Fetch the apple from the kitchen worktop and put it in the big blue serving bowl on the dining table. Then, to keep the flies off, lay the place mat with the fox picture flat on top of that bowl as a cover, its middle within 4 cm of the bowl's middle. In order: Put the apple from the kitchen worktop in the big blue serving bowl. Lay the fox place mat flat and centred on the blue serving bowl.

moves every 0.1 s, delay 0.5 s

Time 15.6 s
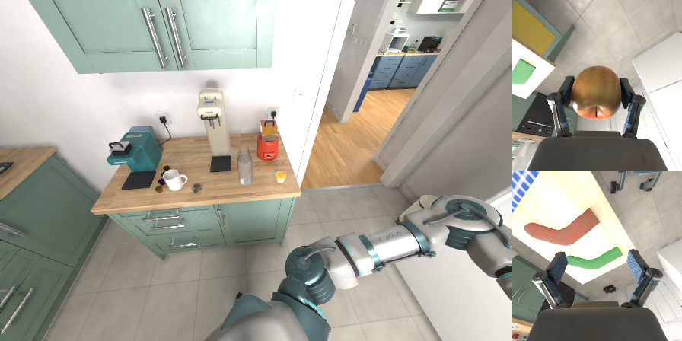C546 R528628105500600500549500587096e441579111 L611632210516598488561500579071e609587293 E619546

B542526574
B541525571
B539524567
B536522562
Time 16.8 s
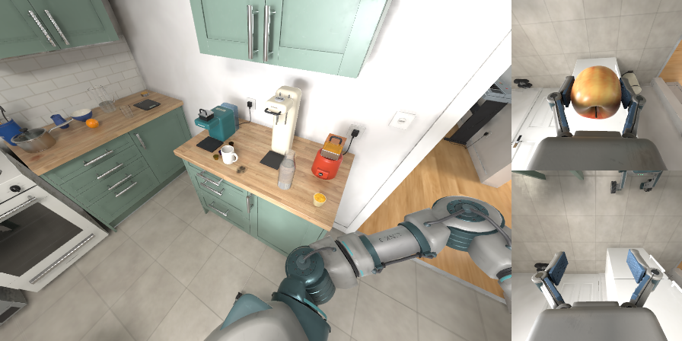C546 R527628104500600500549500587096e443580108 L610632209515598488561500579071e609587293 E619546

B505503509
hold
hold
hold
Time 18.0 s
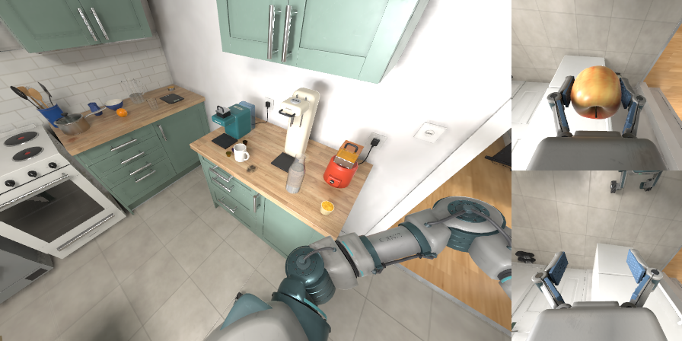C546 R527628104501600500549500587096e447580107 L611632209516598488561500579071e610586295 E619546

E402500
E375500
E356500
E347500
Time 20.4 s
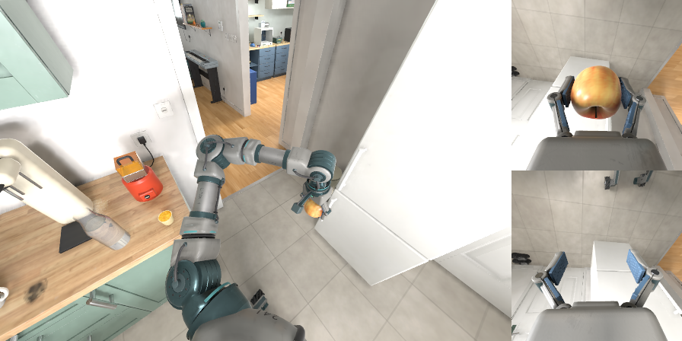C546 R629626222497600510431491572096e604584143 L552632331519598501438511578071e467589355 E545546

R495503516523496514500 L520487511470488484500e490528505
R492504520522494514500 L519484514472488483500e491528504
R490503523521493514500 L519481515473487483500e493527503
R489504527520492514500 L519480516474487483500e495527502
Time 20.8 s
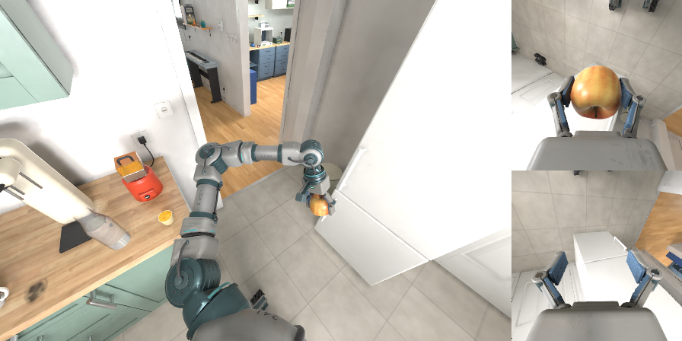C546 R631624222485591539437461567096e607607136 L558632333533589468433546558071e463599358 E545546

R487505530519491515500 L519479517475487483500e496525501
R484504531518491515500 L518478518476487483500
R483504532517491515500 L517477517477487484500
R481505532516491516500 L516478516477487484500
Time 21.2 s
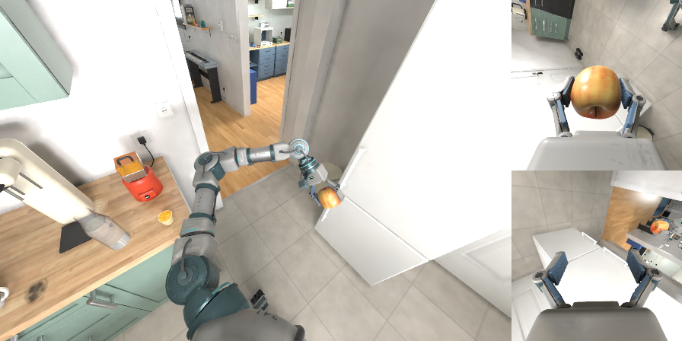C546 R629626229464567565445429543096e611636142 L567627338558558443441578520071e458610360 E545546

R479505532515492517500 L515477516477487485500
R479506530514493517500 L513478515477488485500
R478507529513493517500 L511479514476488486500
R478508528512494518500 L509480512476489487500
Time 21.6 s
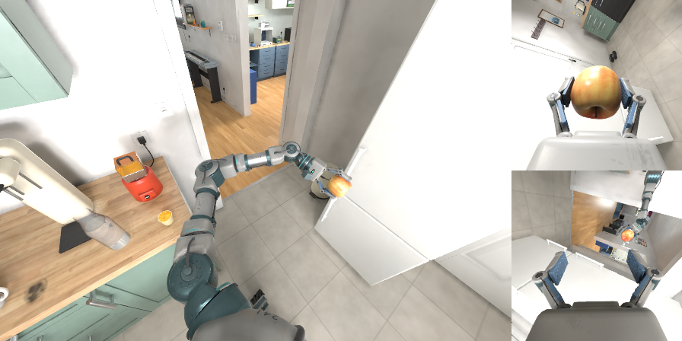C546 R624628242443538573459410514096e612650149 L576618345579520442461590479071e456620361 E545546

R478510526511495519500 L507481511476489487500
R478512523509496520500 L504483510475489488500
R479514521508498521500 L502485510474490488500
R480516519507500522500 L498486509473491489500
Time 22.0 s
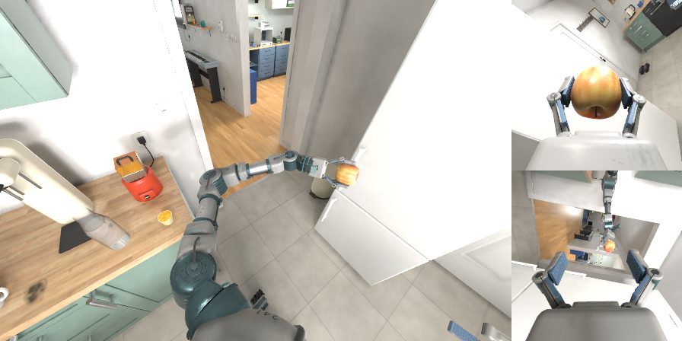C546 R616631255429506570483402490096e610667163 L583609352589485456487582444071e457632360 E545546

R482520517505501523500e457533518 L495489509472491490500
R484523514503502524500e448533517 L490492509471492490500
R486527511502504525500 L486495509470492491500
R487532507500506526500 L481498509470493492500
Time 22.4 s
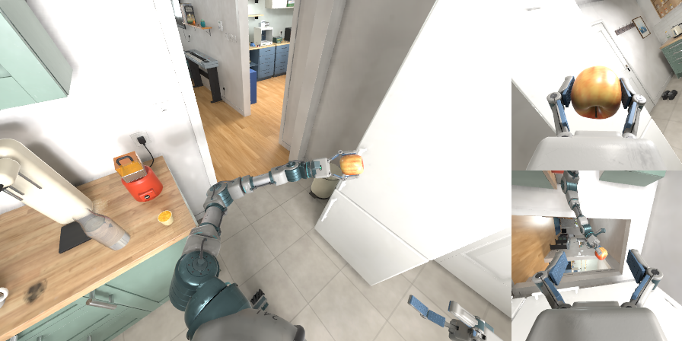C546 R607636267427474563512404475096e601682175 L586603358589458482510557418071e461649356 E545546

R487536504498508527500 L476501508470493492500e531543450
R488541500496509527500e429515498 L471506507469494492500
R489546496494510526500e427508497 L467511507469494492500
R489546493492510524500e436501489 L465513506472495493500
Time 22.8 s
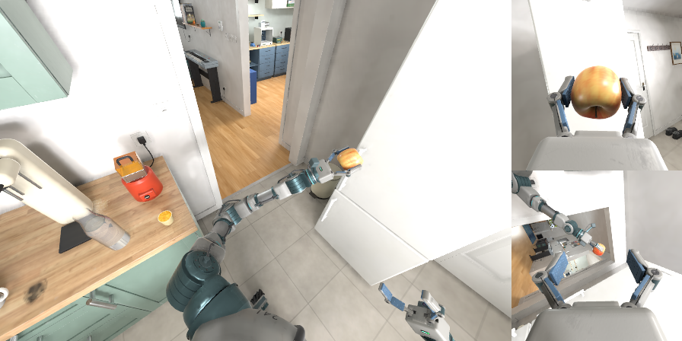C546 R600646274443446562544416468096e583697182 L583600363583445513526516405071e470670345 E545546

R489544490491510522500e446495485 L466514504475496494500
R490538489492508518500e457493485 L471514502479496495500
R492531489493507513500 L476511500484497496500
R494521492495505509500 L483507499490498498500
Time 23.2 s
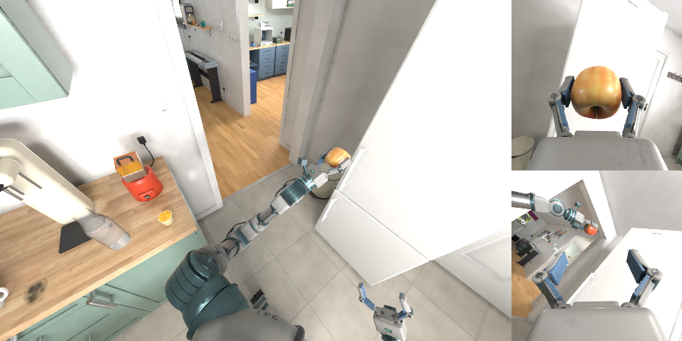C546 R595663276476432569569438464096e555705182 L573603367575451544533470411071e481687326 E545546

R496512495497503506500 L490503499494499498500
R498505497 L495499499497499499500
hold
hold
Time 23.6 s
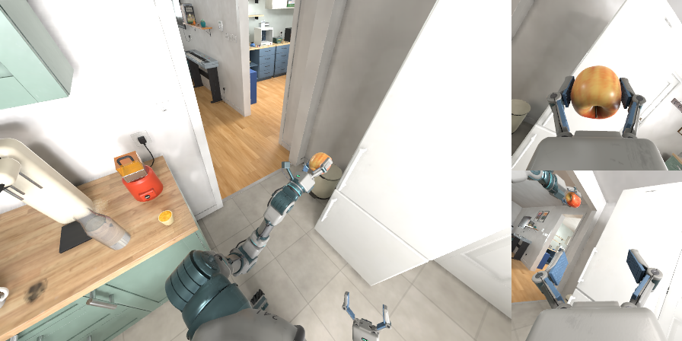C546 R591682272505438578580456460096e531704177 L560611370569465563535439429071e487696309 E545546

hold
hold
hold
R499497499 L500498498
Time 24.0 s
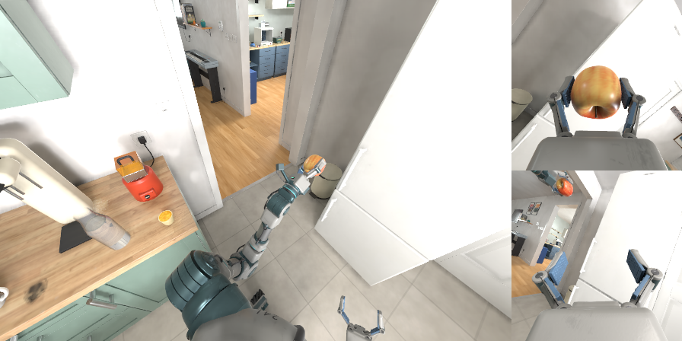C546 R590687270513442580582461458096e524702174 L557613370568470567535433434071e488697305 E545546

L500498497
hold
hold
hold
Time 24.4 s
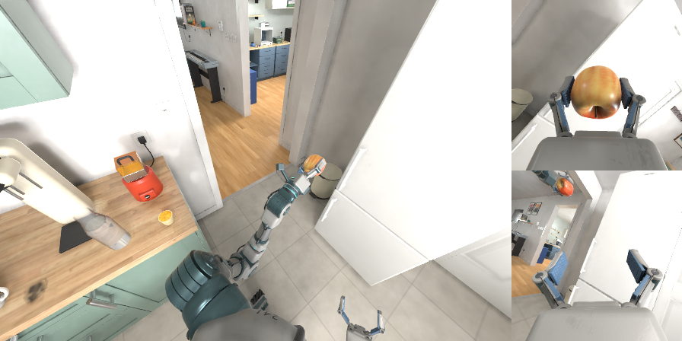C546 R590687270513442580582460458096e524702174 L557613370568470567535433434071e488697305 E545546

B502500502
B508500507
B516500515
R501499500499500500500 B524501523
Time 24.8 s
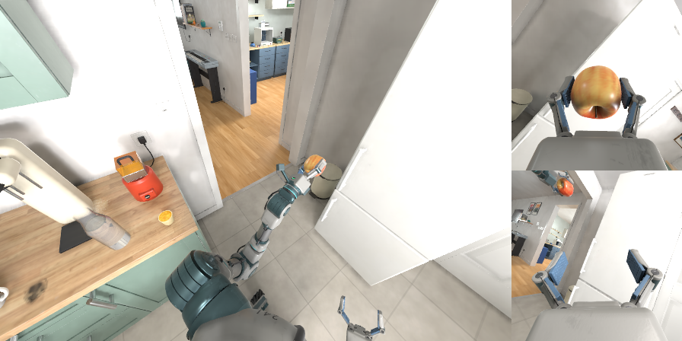C546 R590687270513442580582460458096e524702174 L557613369568469567535433434071e488697304 E545546

B533501531
B541502538
B547502544
B553503550
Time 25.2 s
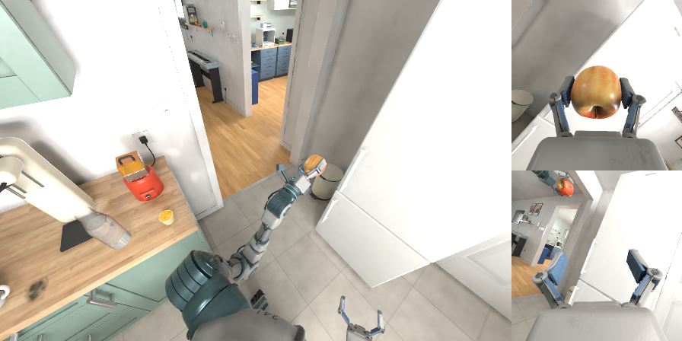C546 R590686270513442580582460458096e524702174 L557613370568469567535433434071e489697305 E545546

B559504555
B564504560
B567504563
B570505565
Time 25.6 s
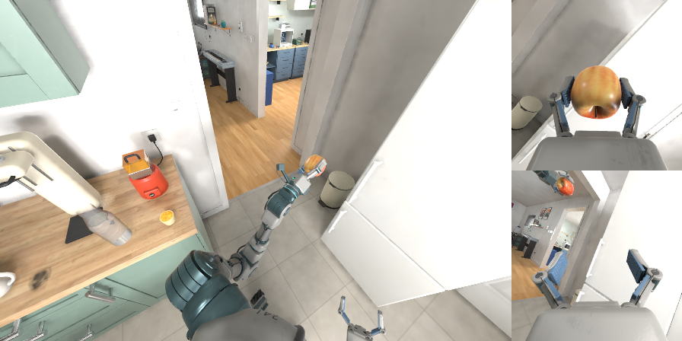C546 R590687270513442581582460458096e521702172 L557613370568469567535433434071e488697304 E545546

B572505567
B571505567
B571505567
R498498500 B569505565
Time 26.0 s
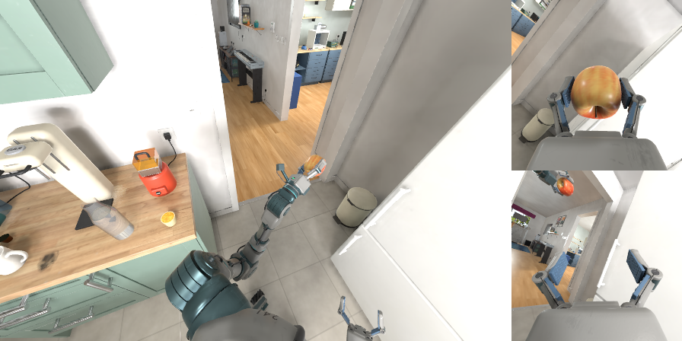C546 R590687270513442581582460458096e519702171 L557613370568470567535433434071e487697303 E545546

B566505562
B562504558
B558503554
B552503549
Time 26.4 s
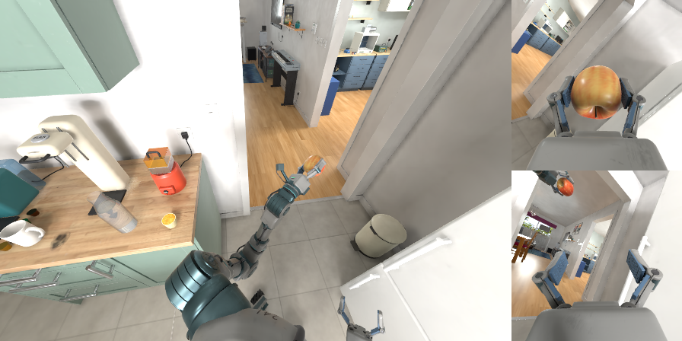C546 R589687270513442581582460458096e519702171 L556613370568470567535433434071e486697303 E545546

B546502543
B539502536
B531501529
B522501521
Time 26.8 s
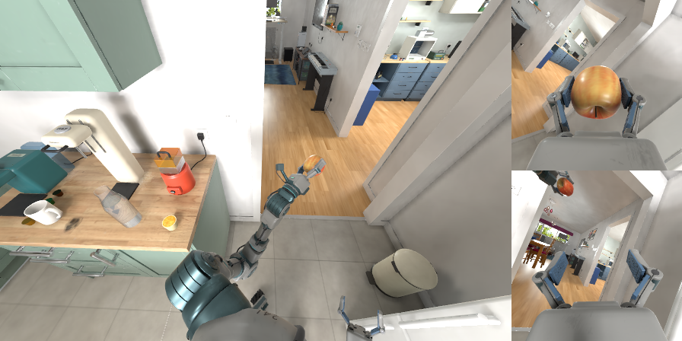C546 R589687270513442581582460458096e519702171 L556613370568470567535433434071e486697303 E545546

B514500513
hold
B503500501
B506501500
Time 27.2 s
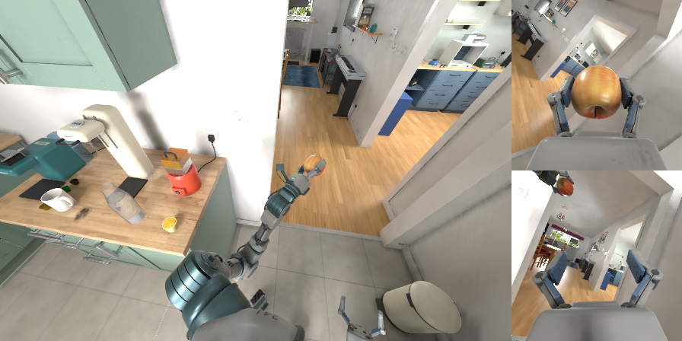C546 R590687269513442581582460458096e521702172 L556613369568470567535433434071e487697303 E545546

B512501499
B517502499
B521502499
B526502498
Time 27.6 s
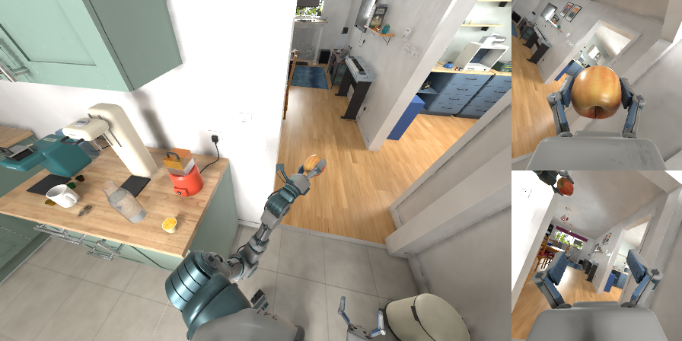C546 R590687269513442581582460458096e523702173 L557613369568470567535433434071e488697304 E545546

B531503498
B536503498
B541503498
B545504497
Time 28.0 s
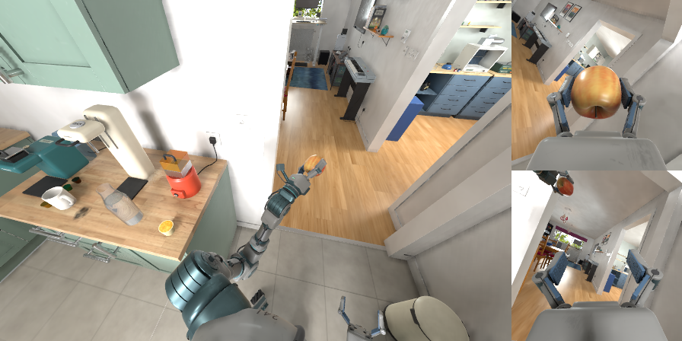C546 R590687270513442581582460458096e523702173 L557613370568470567535433434071e487697304 E545546

B549505497
B552504497
B556504497
B559505497
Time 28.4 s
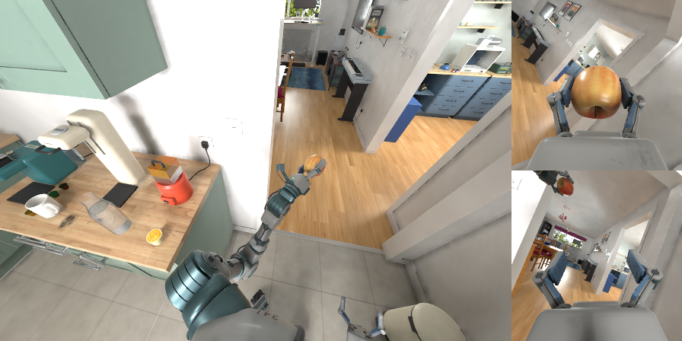C546 R590686270513442581582460458096e523702172 L557613370568469567535433434071e487697303 E545546

B562506497
B564506496
B567506496
B569506496
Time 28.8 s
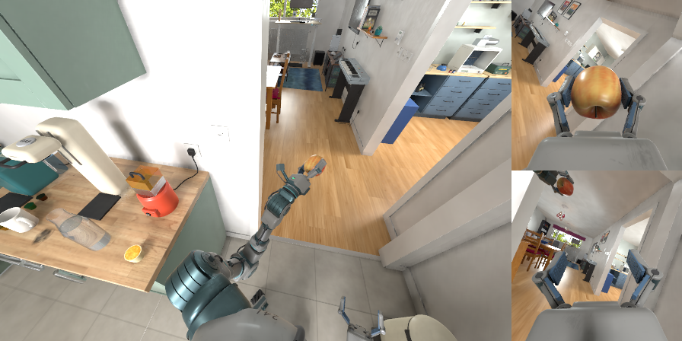C546 R590686270513442581582460458096e522702172 L557613369568469567535433434071e487697302 E545546

B571506496
B573506496
B574506496
B575506496
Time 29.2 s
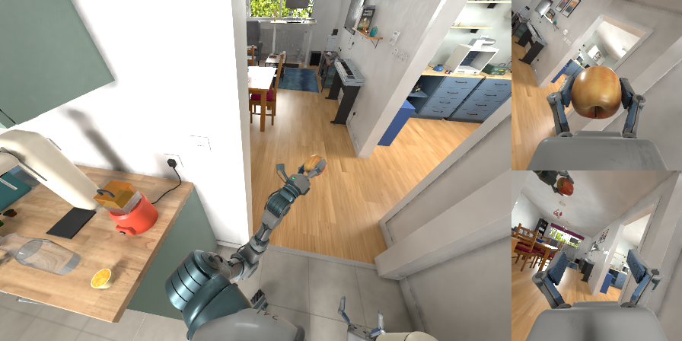C546 R590687270513442581582460458096e522702171 L557613369568469567535433434071e486697302 E545546

B575506496
B575506496
B575507496
B575507496
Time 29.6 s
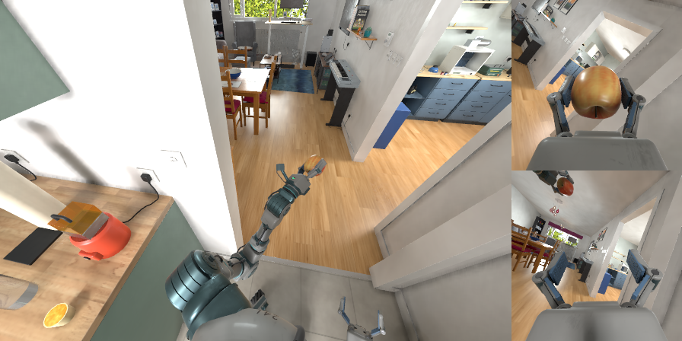C546 R590686270513442581582460458096e521702171 L557613369568469567535433434071e486697301 E545546

B574506496
B573506496
B572506496
B570506496
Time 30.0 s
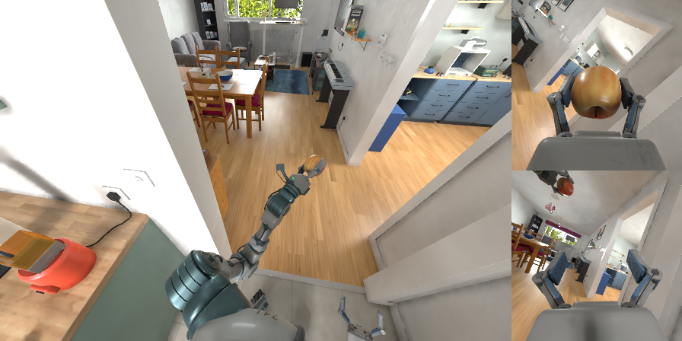C546 R590687270513442581582460458096e521702171 L557613369568469567535433434071e485697301 E545546

B567505496
B565505496
B563506496
B559506497
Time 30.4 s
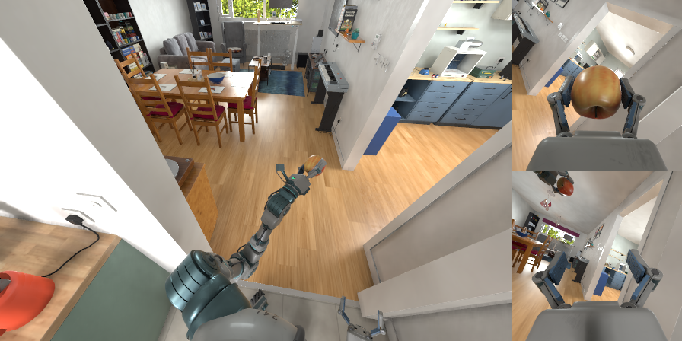C546 R590687270513442581582460458096e521702171 L557613369568470567535433434071e485697301 E545546

B556506498
B553504497
B549503497
B544503498
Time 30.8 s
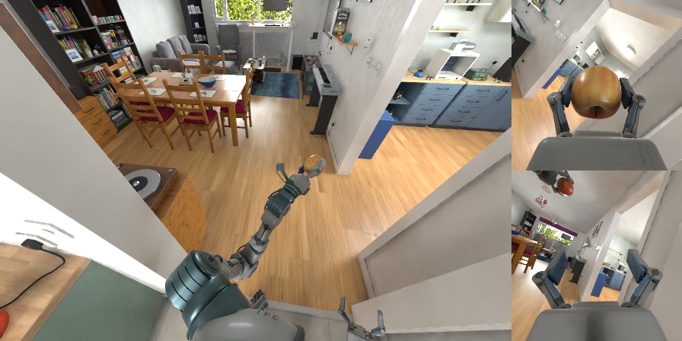C546 R590687271513442580582460458096e521702174 L557613371568469567535433434071e485697304 E545546

B541503498
B537503498
B532503498
B527503498
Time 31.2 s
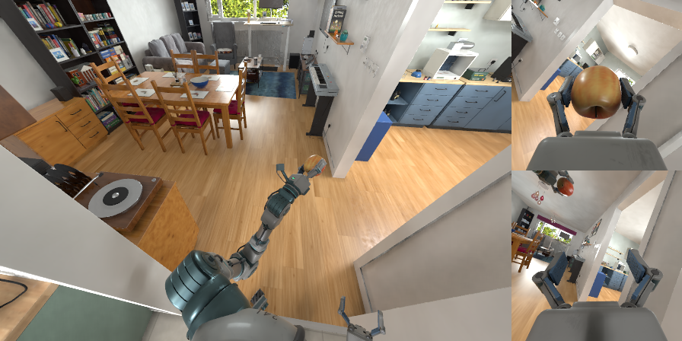C546 R590686269513442581582460458096e523702171 L557613369568469567535433434071e487697302 E545546

B522502499
B517502499
B513501499
B508501500
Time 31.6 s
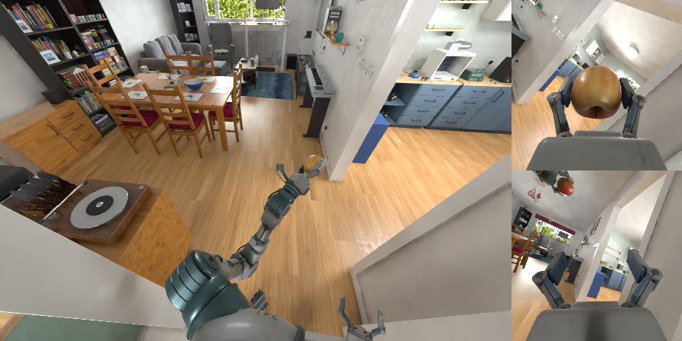C546 R590687269513442581582460458096e522702172 L557613369568470567535433434071e487697302 E545546

hold
B502501500
B504503500
B507506501
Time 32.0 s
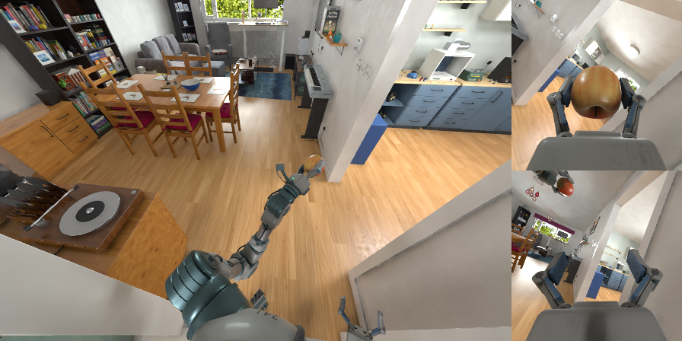C546 R590687269513442581582460458096e523702173 L557613369568470567535433434071e487697303 E545546

B511509501
B514511502
B517513502
B519515501
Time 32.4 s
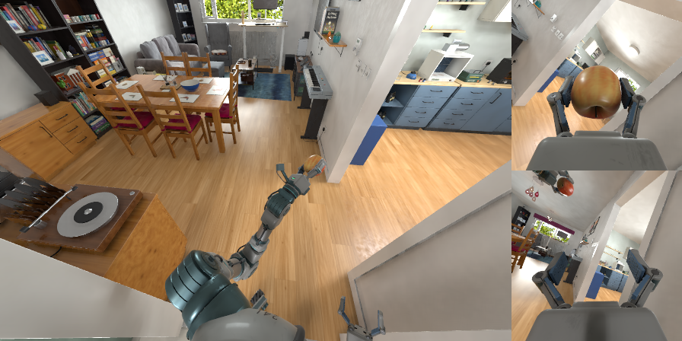C546 R590686270513442581582460458096e524702174 L557613369568469567535433434071e489697305 E545546

B521517500
B524518501
B527520502
B529522501
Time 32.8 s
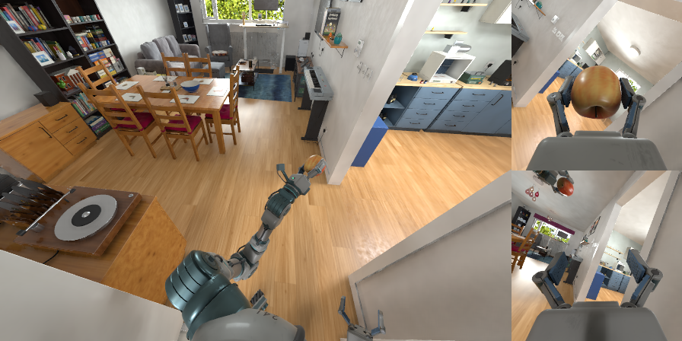C546 R591686270513442581582460458096e525702174 L557613370568469567535433434071e489697304 E545546

B532525501
B535528502
B538530503
B540532503
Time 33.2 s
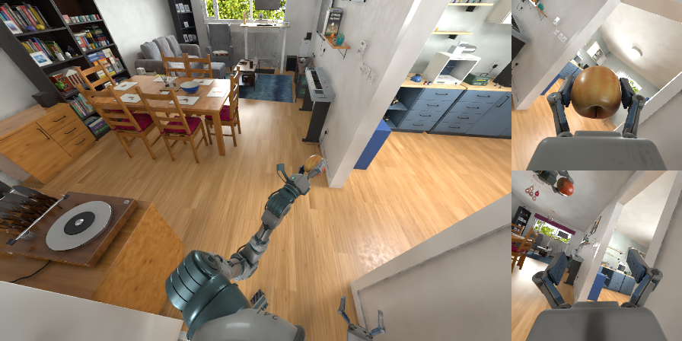C546 R591687270513442581582460458096e524702173 L557613370568469567535433434071e489697303 E545546

B542533503
B543534503
B545535503
B548537503
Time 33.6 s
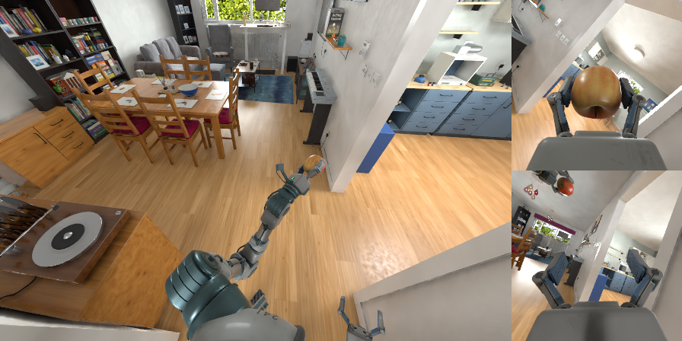C546 R589687270513442581582460458096e521702172 L556613370568470567535433434071e485697303 E545546

B550538503
B551540503
B552541503
B554542504
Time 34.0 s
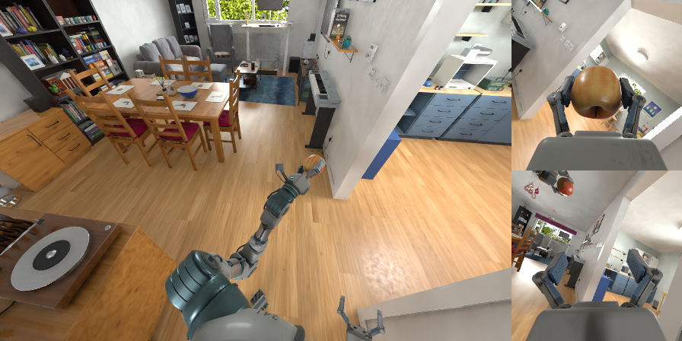C546 R590686270513442581582460458096e524702171 L556613370568469567535433434071e488697302 E545546

B556544503
B557545504
B557545505
B558545504
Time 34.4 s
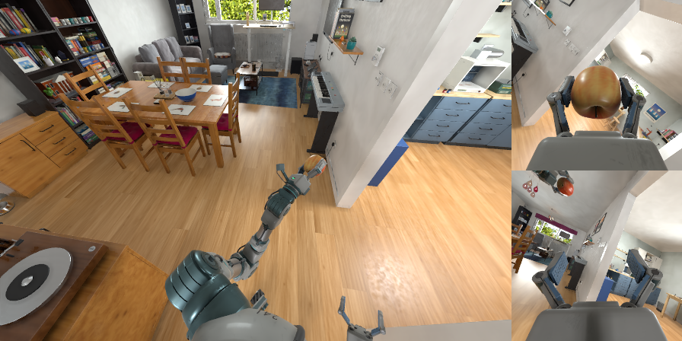C546 R590687270513442581582460458096e523702171 L557613370568469567535433434071e487697301 E545546

B559546503
B560547504
B560547504
B560547504
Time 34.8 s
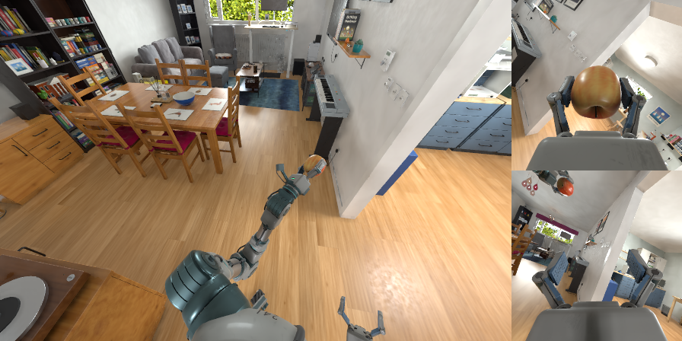C546 R590686270513442581582460458096e523702170 L557613369568469567535433434071e488697301 E545546

B561547504
B561548504
B561548504
B561547504
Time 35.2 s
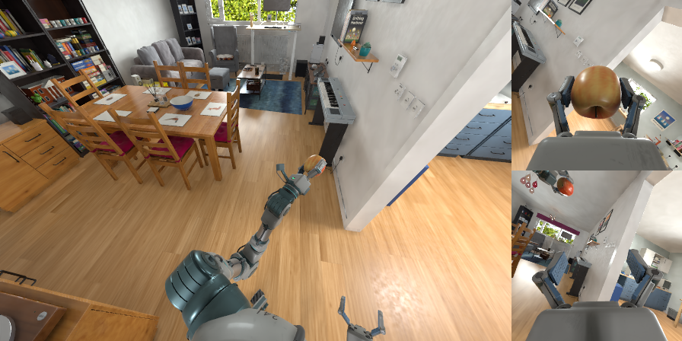C546 R590687270513442581582460458096e523702170 L557613370568470567535433434071e487697301 E545546

B560547504
B559546504
B559546504
B558545503
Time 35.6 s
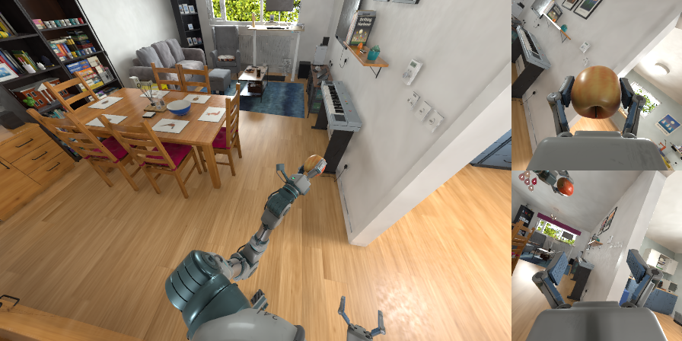C546 R590687270513442581582460458096e523702170 L557613369568470567535433434071e487697300 E545546

B557545503
B556544504
B555543504
B554542503
